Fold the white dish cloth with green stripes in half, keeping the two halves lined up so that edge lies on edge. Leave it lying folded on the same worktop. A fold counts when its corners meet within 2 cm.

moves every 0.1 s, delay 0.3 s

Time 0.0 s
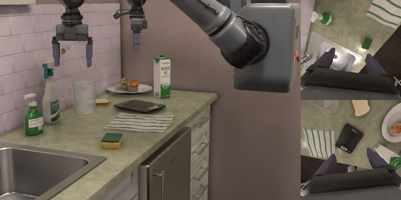C512 R484547728499600499496501600094e543474681 L436547603499600503600502495094e498472555

hold
B498504501
B493515504
B487529508
B481541512
B478548514
B477550514
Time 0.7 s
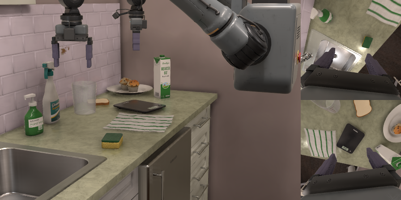C512 R483546721499600499495501600094e543474674 L437547594499600503600502496094e499472547

B479546512
B483538510
B489525507
B495511503
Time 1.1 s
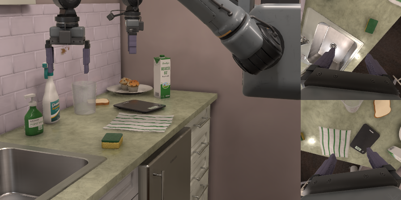C512 R480547692499600498490502600094e542474648 L439547564498600502600502500094e503472520

hold
hold
hold
hold
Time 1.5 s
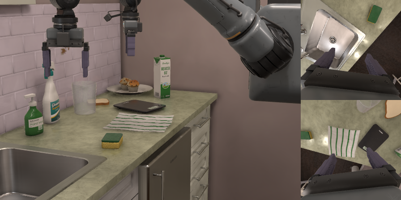C512 R479547683499600499489501599094e541474639 L440547554498600503600502502094e505472511

hold
R499504501500498501460 L502504508501499500460
R497510502499496502460e499501500 L503510518502499500460
R496517503498493503460e498503503 L506517530503498500460
R494521505498490503500e495507504 L508521541504497500500
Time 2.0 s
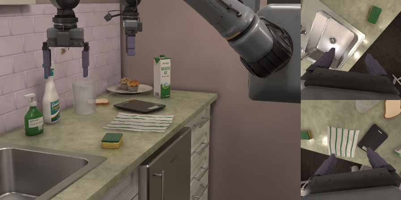C512 R479547684499600499489501599094e541474640 L440547555498600503600502502094e504472512

R493525505498489504467 L509523546504497500460
R493524505498489505500 L508523546505497501470
R493524505498489504500 L509524546505497501500
R493524505498489504500 L509523546505497500500
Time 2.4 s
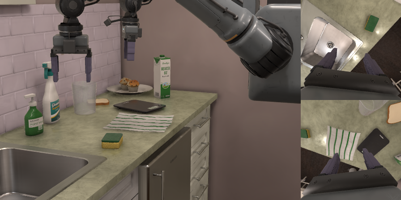C512 R477553685496600496479503598064e540476641 L442554567498600506600501505076e501476514

R493525505498489505500 L508522546505497500500
R493525505497490505500 L508522546505497501500
R494524506497490504500 L509523546505497501500
R494523506498489504500 L509523546505497500500
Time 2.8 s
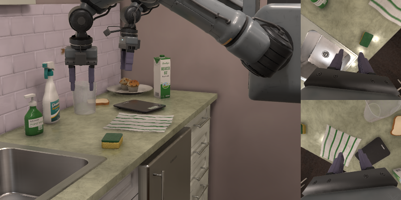C512 R474566687489599491460504592045e535483644 L446565590497599514599501510046e495484524

R493524505498489504500 L508523545505497500500
R493525504498489504500 L508523545505497500500
R494525504498490505500 L509524545505497500500
R494524504498490505500 L509525545505497501500
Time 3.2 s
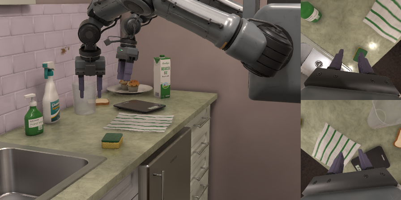C512 R471576690485598485445505584045e532490651 L450575611496598521599501515046e493493535

R494524504498489504500 L508525544505496501500
R495524504498489504500 L508525543505497501500
R496523503497490504500 L507526540504497500500
R497521502498491504500 L506524535504497500500
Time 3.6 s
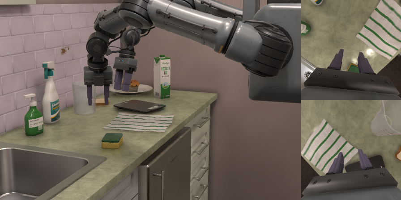C512 R468587691482596479432504574045e530499657 L454586630495596527598500520046e492502548

R497515502499494503500 L504517525
R498509501499496502500 L502511514502499501500
L501505506
hold
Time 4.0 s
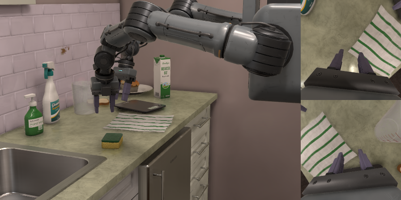C512 R466597693480594473422502563045e529506663 L457597647494594532597498524046e495512560

R499500499
hold
R500502499500500500478 L500502500500500500478
R500511499 L499511500
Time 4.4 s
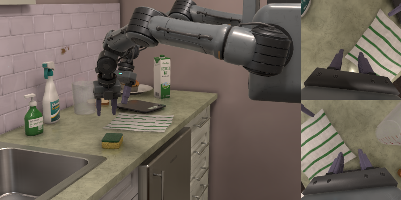C512 R466598693480594472421501561045e529507664 L457599649493594533597499525046e496513561

R500520498500501499500 L499520500
R501523498 L500523500500501500500
R500521499500501500500 L500520500
R500515500 L499514499
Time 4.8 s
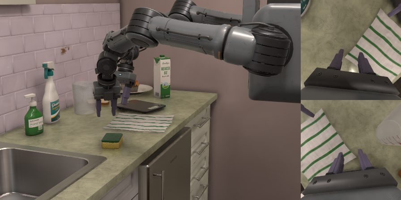C512 R466602693480594472421501561045e529510664 L457602649493594533597499525044e495516562

R500509500 L499509499
hold
hold
hold
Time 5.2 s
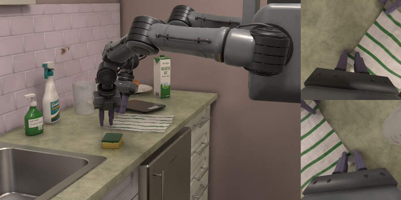C512 R466609692480594472421502562023e528514664 L457609649493594534597499524024e495520562

L500500500
R500501500
R500502500 L500502500
R500503500 L500503500
R500505500 L501503500
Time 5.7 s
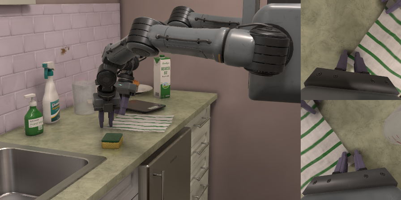C512 R466610692480594472421502562023e528515664 L457610649493594534597499524024e495520562

L501504500
hold
hold
hold
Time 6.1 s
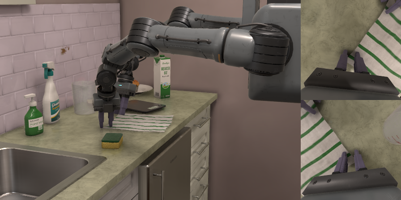C512 R466610692480594472421502562024e528515665 L457610649493594534597499524024e495521563

R501505499500500500496 L501504499500500500496
hold
R501504499 L501503500
hold
L501503499500500500496
R501504500500500500496
hold
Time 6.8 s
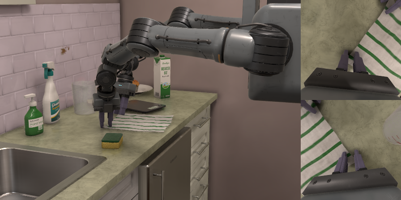C512 R466610692481594472421502562022e528515665 L457610650493594534597498524020e495521563

hold
R502504499500501500496 L501504499499500500496
R503504498 L503504499
R504504498500500500497 L504503499500500500497
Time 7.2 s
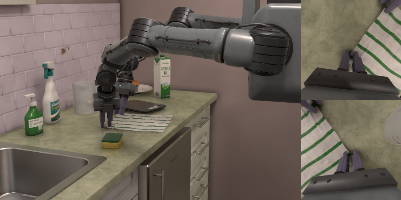C512 R466610692481594472421502561016e528515665 L457610650493594534597498524016e495521562

R505504497 L505504500
R505504497501500500497 L505504500499500500497
R506504497 L506504500
R504504498500500500497 L504504499
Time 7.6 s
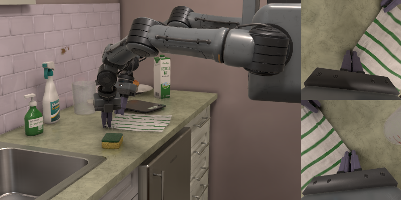C512 R466610692480594472421502562008e528514664 L457610650493594534597498524008e495521562

hold
R503504499 L503504498500500500497
R503504499500500499506
hold
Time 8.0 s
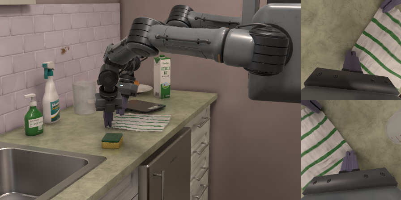C512 R467610691480594472421501562002e528513662 L459610650493594534597499524002e496520563

L502504498499500500506
hold
hold
hold
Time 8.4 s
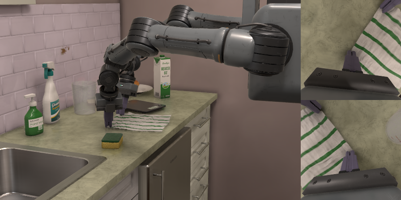C512 R467610691480594472421501562002e528513662 L459610650493594534597499524002e495520562

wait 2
R505499498501499500500 L504499498499501501500
R509493497502498502500 L508492497498503502500
R515481496504496504500 L514481496498504505500
R520471496506494505500 L520472495497506508500
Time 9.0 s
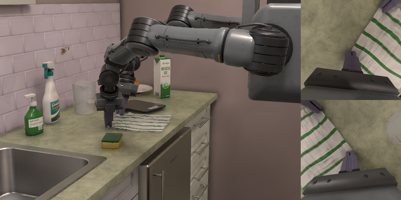C512 R468610691480594472421501561002e527513661 L459610650492594534597499524002e495520562

R527470494507493506500 L528470494496508509500
R533475492507493507500e507466465 L533475493496508509500
R538481491507492507500e511464472 L537482492496507509500
R539488491507492506500e511471477 L538488492496507508500
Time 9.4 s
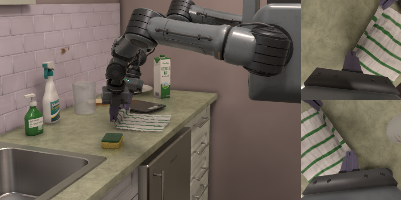C512 R475601689475594477417491556002e527502646 L466601648486594531598509516002e495509558

R532496493506494504500e507484482 L531495492497506506500
R522501495504497502500 L521500495498504504500
R510501498 L510501498
R503500500500499500500 L503500500499501501500
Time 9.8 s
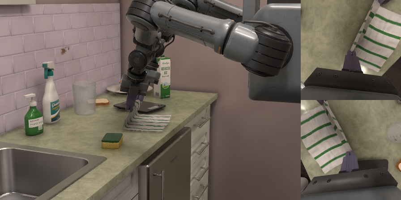C512 R491594685467593484413477544002e531490636 L482594645477593528597522504002e497500557

hold
R500501500500500500500
hold
hold
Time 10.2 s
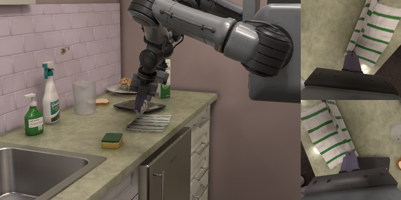C512 R495594684466593485413475542002e531490634 L486594644475593527597525501002e498499558

hold
hold
R508507499502498502500 L508508498499501503500
R517516497505495505500e499503497 L518516497498504506500
R527524495507492507500e498506499 L528524496497506509500
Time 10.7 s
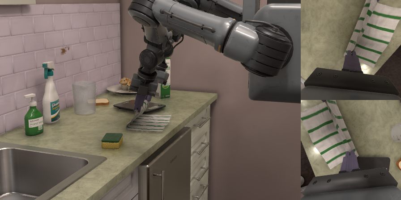C512 R495594684466593486413475542002e531490634 L486594644475593527597525501002e498499558

R529526495508491508500e495511502 L530526495496506510500
R523521496506493506500 L524521496497505508500
R514513498504496503500 L515513497498504505500
R506506499 L506506498
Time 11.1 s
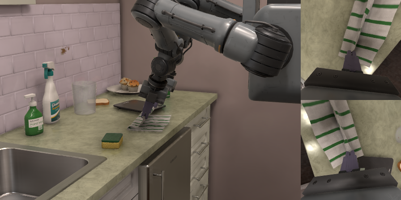C512 R503602683460591489412465532002e531491633 L495602643468591526594535494002e500500562

hold
hold
hold
hold
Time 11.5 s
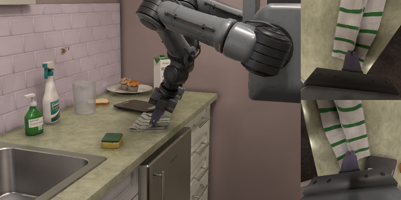C512 R509607682456590492412460525002e529495634 L501607642463589525591540489002e503502569

R509500498 L509501498
R518501496500500501516e503493508 L518502497500500500516
R519501497e503492510 L519502497
R513501498500500500528e502495507 L513501498500500501528
Re500499502 L505500498
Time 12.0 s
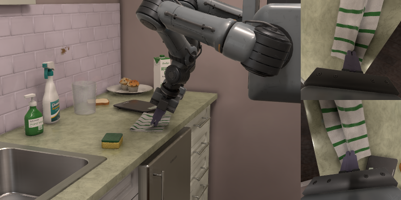C512 R511607681456590492412459525002e529495634 L503607641463590525591540489002e503502569

hold
R500500500
hold
hold
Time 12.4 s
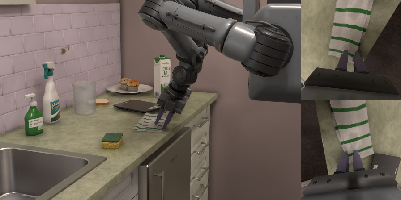C512 R516607680456589492412459525030e530493637 L508607641463589525591541489030e505502571

R500499500
R502495500 L502496499
R504490501500500500530 L504489498500500500530
R507480501e509481500 L506479496
R509470502500500500540e517467502 L506470495500500500540
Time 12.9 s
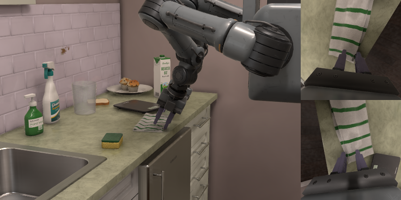C512 R516606680456589492412459525030e530492637 L508607640463589525591541489030e505502571

R508463502500500500540e521464497 L506463496500500500540
R505461501500500500540e521469490 L505461497500500499540
R503467500500500500540e520473491 L502467498499500500540
R501476500e519476497 L501476499499500500533
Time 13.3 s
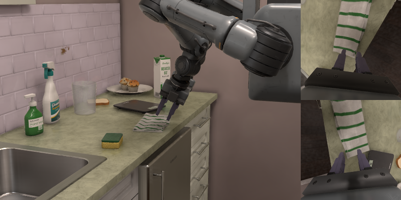C512 R519596681456589492412459525047e534484637 L511596639463589526590541489040e505496568

R501487501e512486500 L501488501
R500496500e504496500
L500500500
hold
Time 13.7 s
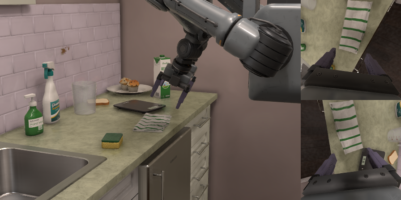C512 R521583681455589492413459525094e543472634 L512583638463589525591540489094e507488564

hold
hold
hold
hold
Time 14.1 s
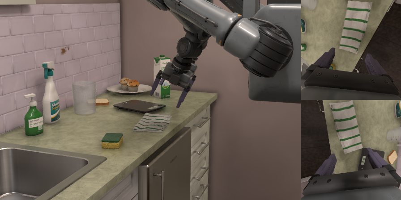C512 R521583681456589492412459525094e544470634 L512583638463590525591540489094e507487564

hold
hold
hold
hold
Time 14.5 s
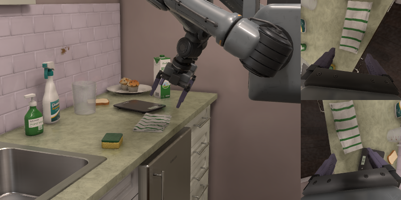C512 R521583681456589492412459525094e544470634 L512583638463590525591540489094e507487564

done
